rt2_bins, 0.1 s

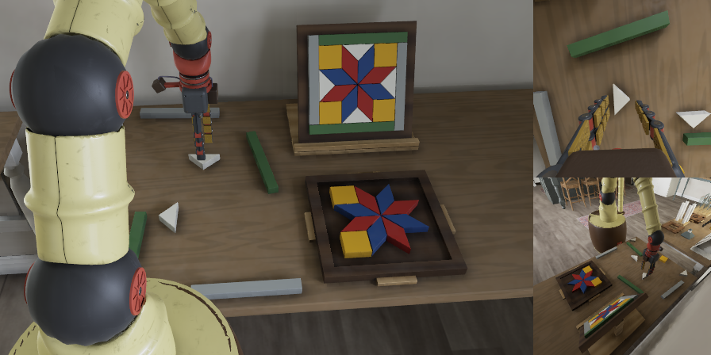R 636 -100 68, -1 0 -100, -100 7 1, 53. Base. Camera -317 -177 870, 72 -6 -70, -8 -100 0

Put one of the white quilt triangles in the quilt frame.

0 128 129 122 128 128 128 152 128 128 128
